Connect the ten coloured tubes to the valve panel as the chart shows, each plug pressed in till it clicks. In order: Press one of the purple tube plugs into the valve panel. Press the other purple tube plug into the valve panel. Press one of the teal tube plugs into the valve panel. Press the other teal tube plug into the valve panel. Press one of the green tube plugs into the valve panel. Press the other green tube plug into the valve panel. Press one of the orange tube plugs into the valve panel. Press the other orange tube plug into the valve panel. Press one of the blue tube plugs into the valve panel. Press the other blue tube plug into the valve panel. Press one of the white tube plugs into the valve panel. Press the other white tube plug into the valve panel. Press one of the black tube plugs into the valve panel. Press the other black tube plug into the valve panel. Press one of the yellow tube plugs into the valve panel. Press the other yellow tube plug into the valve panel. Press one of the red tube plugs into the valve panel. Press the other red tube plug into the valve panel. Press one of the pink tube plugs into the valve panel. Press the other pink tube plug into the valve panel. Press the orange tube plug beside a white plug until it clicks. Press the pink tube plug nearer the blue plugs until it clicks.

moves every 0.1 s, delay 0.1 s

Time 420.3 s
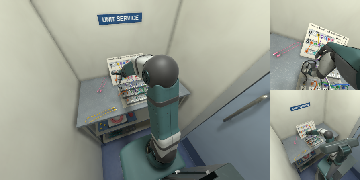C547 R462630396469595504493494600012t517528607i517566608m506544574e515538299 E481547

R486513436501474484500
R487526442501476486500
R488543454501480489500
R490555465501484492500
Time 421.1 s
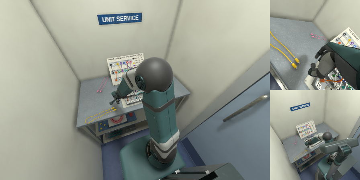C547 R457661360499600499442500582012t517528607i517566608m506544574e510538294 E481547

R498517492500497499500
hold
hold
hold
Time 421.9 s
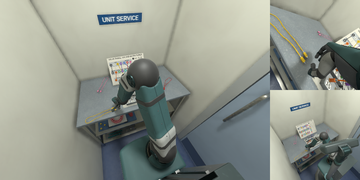C547 R457673357502600502436500577013t517527607i517567608m506544574e504542301 E481547

R503530497502496498500
R498523498501497499500
R490513497500497500500
R483504495500496500500
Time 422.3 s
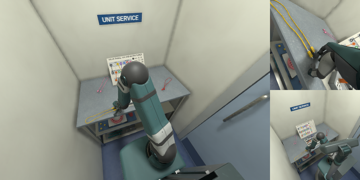C547 R457684356505600505432500573013t517527607i517567608m506544574e497549309 E481547

R481500495500496500500
R482500495500496500500
R489500497
R495500499500499500500
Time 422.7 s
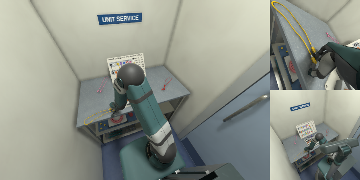C547 R450685354505600505428500569013t517527607i517567608m506544574e494551309 E481547

hold
Rt500505500i500495500
R500500499
hold
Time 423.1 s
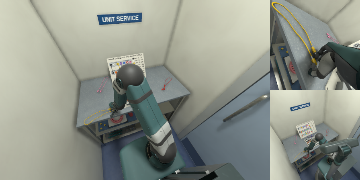C547 R450685354505600505427500569010t517529607i517565608m506544574e493551309 E481547

Ri500495500
Rt500501500i500495500
Rt500501500i500495500
Rt500503500i500499500
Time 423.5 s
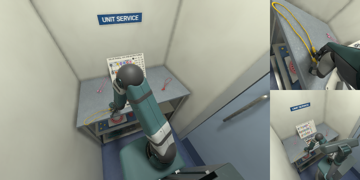C547 R450685354505600505427500569005t517532607i518560608m506544574e493551309 E481547

Rt500500499i500499499
Rt501502498i501497498m500500498
Rt501504497i501494497m500500497
Rm500500497
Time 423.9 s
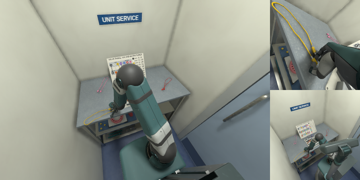C547 R450685354505600505427500569003t518533606i518558607m506544573e493551309 E481547

Rt501506498i501494498m500500497
Rm500500497
Rm500500497
Rt501507497i501494498m500500497
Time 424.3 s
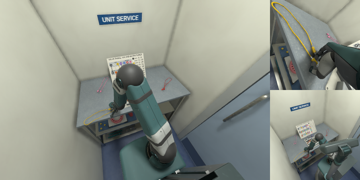C547 R450685354505600505427500569002t518534606i519557607m506544569e493551309 E481547

R500497500t501508496i501493497m500500497
R500486500t501511495i502490495m500500497
R500471500m500500497
R502454501500502501500t501512494m500500497
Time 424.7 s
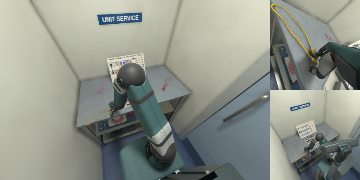C547 R450681354505600505427500569001t517534606i520556608m506544566e494549307 E481547

R506442503500504502500i501490494m500501498
R512438507499510505500m500501498
R519438511499515508500
R523440515499519511500
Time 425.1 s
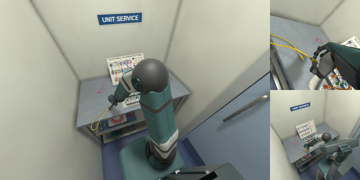C547 R453658356499600504435496575000t516535606i523556608m506545563e507538294 E481547

R527443517498521513500
R534450520498526516500t504510495i497490494
R542459524499531520500
R547475528500534523500
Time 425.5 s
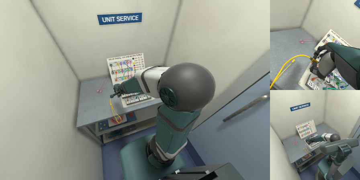C547 R464635363480598506465487593000t516535606i520556608m507545563e522532278 E481547

R550490530501535526500
R552499531502535528500
R554503531503535529500
R555504531504533530500
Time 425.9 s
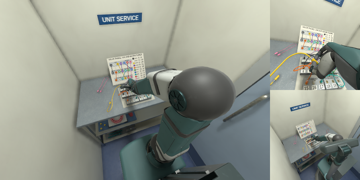C547 R482630375451584524519484597001t518535606i519556608m507545563e527532274 E481547

R554506532506531530500
R551516529507528529500
R546528524507523526500
R531541515505515517500
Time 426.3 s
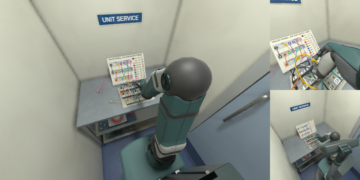C547 R501633388436557553561495579001t518535606i519556608m507545563e526533286 E481547

R517549506503507508500
R508552500
R504551498
R502543498
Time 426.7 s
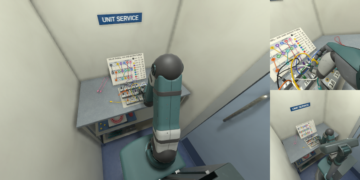C547 R507652391436547561569500573001t518535606i519556608m507545563e524543311 E481547

R501532498
R501517499
R501506499
hold
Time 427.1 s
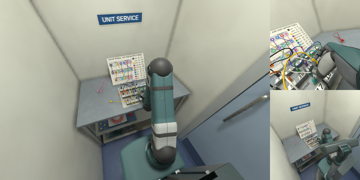C547 R507664390436547561569500572001t518535606i519556608m507545563e523554325 E481547

hold
hold
hold
hold
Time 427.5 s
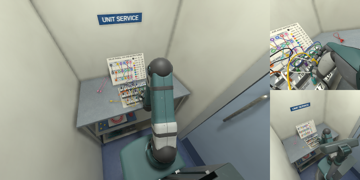C547 R507663390436547561569500572001t518535606i519556608m507545563e523554326 E481547

hold
hold
hold
hold
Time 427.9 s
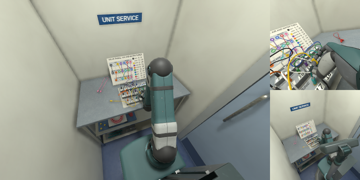C547 R507663390436547561569500572001t518535606i519556608m507545563e523554326 E481547

hold
hold
hold
hold
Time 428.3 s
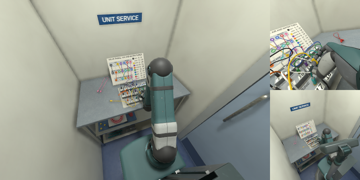C547 R507663390436547561569500572001t518535606i519556608m507545563e523554326 E481547

hold
hold
hold
hold
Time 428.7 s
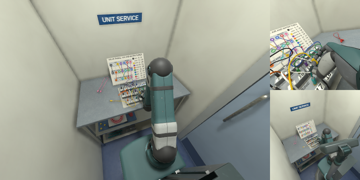C547 R507663390436547561569500572001t518535606i519556608m507545563e523554326 E481547

hold
R501510499503500499500
R502519498506500499500t502509496i502491495
R502523499506500499500t501509496
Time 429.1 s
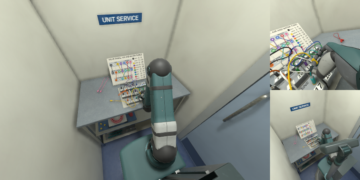C547 R508666390437546562569497573001t518535606i519556608m507545563e523556328 E481547

R501520499505500498500t500508496
R501514499i501492496
R501509499501500500500
R500505500
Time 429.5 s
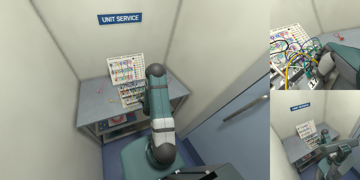C547 R508673390437544564568492573001t517535606i520556608m507545563e522566337 E481547

R500503500499500499500t501507497
R501500499496499495500
R502499498493497491500
R502499498492496488500i500493496
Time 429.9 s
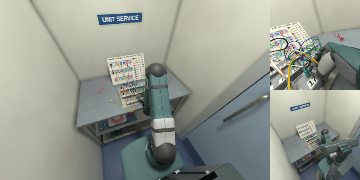C547 R508674389438549562567492574002t518534607i520556608m507545563e523566336 E481547

R502499498491495488500
R502499497491495488500
R501499497491495488500
R501499497491494489500
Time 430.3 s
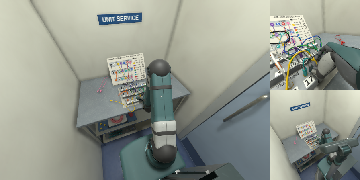C547 R509674389445565551561489579002t519534607i518556608m507545563e524558330 E481547

R502499497490494489500
R502499497490493489500
R502499497491493490500
R501500498494495493500
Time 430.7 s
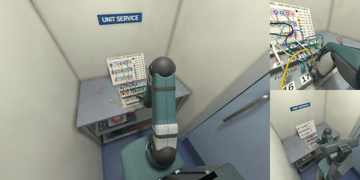C547 R510674387452579537552491585002t519533607i518556608m507545563e524551323 E481547

R501500499
hold
hold
R501501499
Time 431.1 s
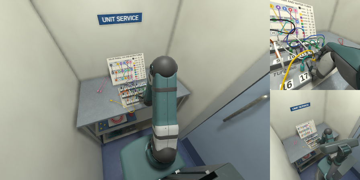C547 R510674387455583533549492587002t519533607i518556608m507545563e525549320 E481547

R502501498500501500500
R503501498
R503501498
R502501499
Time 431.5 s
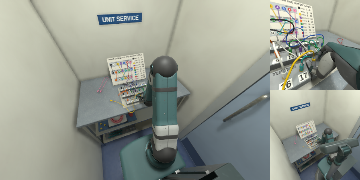C547 R511674387455583534550492586002t519533607i518556608m507545563e525549320 E481547

hold
hold
R500501500498501501500t500511495i502491495m500500501
R500501501497501501500t501517490i503485490m500500502
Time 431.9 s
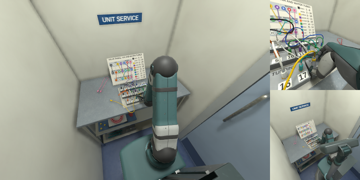C547 R511674386455583534550492586002t519534607i519556608m507545563e525549320 E481547

R500502501t502524485i505480485m500500501
R500503500i504479485
R500504500m500500499
R500506500
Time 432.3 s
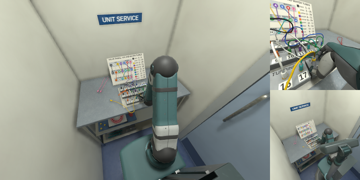C547 R511674386454583532551494586002t518534607i519556608m506545564e525549320 E481547

R500508500i505479484
R500509499
R500510499
R500510499
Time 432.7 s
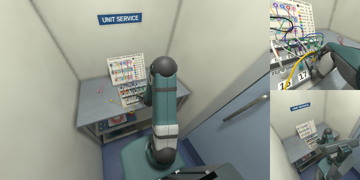C547 R511675387454583532551494586002t518534607i519556608m507545563e525550321 E481547

R500507499
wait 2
R500504499
R500501499i505479485
Rt501518490i503486490m500500502
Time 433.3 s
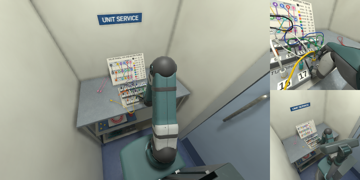C547 R511676387454583532551494586002t518534607i519556608m507545563e525550322 E481547

R500501499t500505497i501499496m500499507
Rt499496499i499508499m500500508
Rt499493500i498510499m500500506
Rt499492502i498510501m500500506
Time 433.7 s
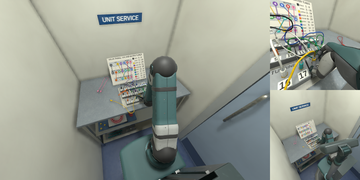C547 R511676386454583532551495586002t518534606i519558607m507544569e525550321 E481547

Rt500496500i499507500
Ri499505500
Rt500501499
Ri500501501
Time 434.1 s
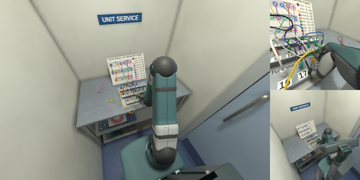C547 R511676386454583532550495586013t518528607i517568607m507544574e525550322 E481547

hold
Ri500499501
Ri500498500
R501498499
R506489496500501500500i500498500
R511477492500503500500
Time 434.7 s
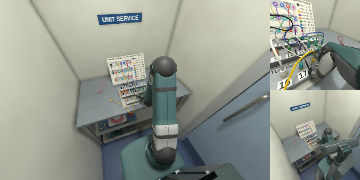C547 R511676386455583532551495586012t517528606i517567608m507544574e525550321 E481547

R513464490500503500500
R512454491500503500500t500499500
R507445495
R499440498
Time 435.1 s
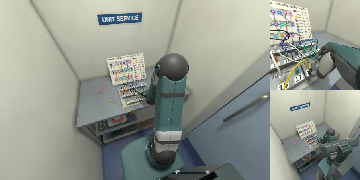C547 R516662383456583534554494584012t517528606i517566608m507544574e527540306 E481547

R484445497499496500500
R467455495499492501500
R451474494499488501500
R440490492499486502500
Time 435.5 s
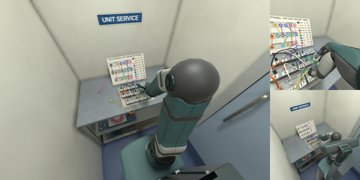C547 R510640381454583531550495587013t517528606i517566608m507544574e528532281 E481547

R435499491499485502500
R433501490499485502500
R432501490499485502500
R432501490499486502500
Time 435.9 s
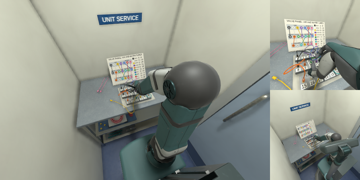C547 R486637377447583520532497595013t517528606i517566608m507544574e525532280 E481547

R432501490499486502500
R432503489499487502500
R436514489499488502500
R445528490499490502500
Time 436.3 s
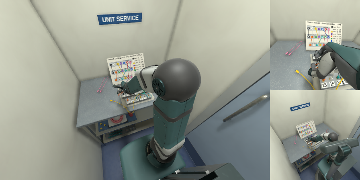C547 R459637373443582508513499599013t517528606i517566608m507544574e519534286 E481547

R464545493
R483558496500497501500
R494564498500499501500
R498561499
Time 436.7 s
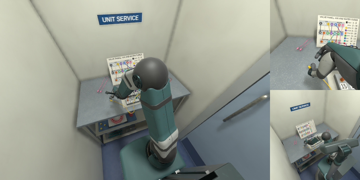C547 R444654370442581502503500600013t517528606i517566608m507544574e506541299 E481547

R500548499
R501533499
R501517499
R501506500
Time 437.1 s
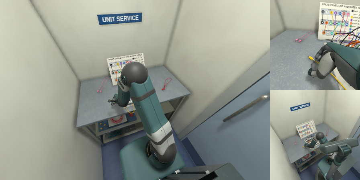C547 R444674369441581502503500600013t517528606i517566608m507544574e496552313 E481547

hold
hold
R494505510
R488509519
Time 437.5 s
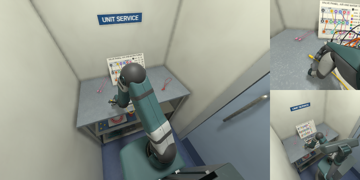C547 R444675370441581502503500600013t517528606i517566608m507544574e496553314 E481547

R485513524
R487514523
R492517515
R497517507
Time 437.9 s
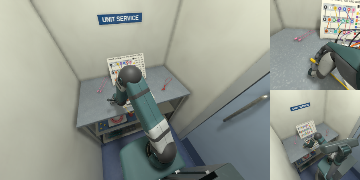C547 R438680378441581502503500600013t517528606i517566608m507544574e492559319 E481547

R500511502
hold
R501500500500500500500
Rt500505500i501495500
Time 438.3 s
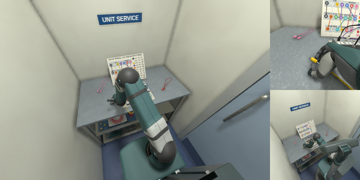C547 R437685380441581502504500600013t517528606i517566608m507544574e490563322 E481547

hold
Ri500495500
Ri500495500
Rt500502500i500495500
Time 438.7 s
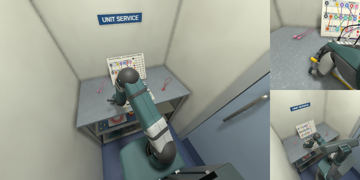C547 R438685380441581502504500600006t518532606i518561608m507544574e490563322 E481547

Ri501495500
Rt500498499i500499499
Rt500501498i500498498m500500499
Rt501503498i501496497m500500497
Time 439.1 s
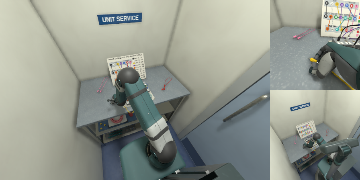C547 R438685380441581502504500600004t517532606i518558608m507544574e490563322 E481547

Rt501503499i501498499
Rm500500497
Rt500501500i500497499m500500497
Rm500500497
